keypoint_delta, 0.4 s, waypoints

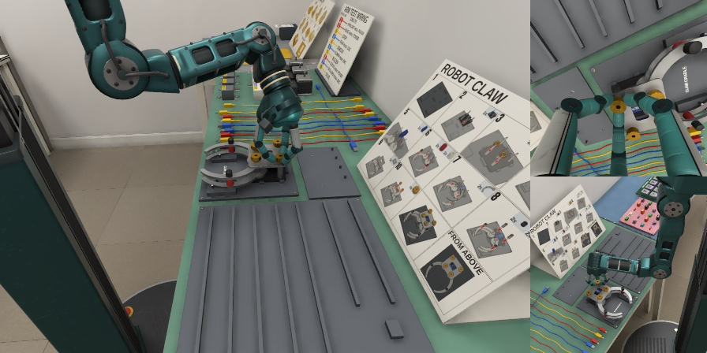R 27 379 607, 0 100 1, -65 0 76, 18, tips 0 -18 151, 15 8 151, -15 9 152. Base. Camera 446, -1 58 81, 100 2 0

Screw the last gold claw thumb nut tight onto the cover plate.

R501499501479500485521501511t500497500i501501500m498501500 B500500500
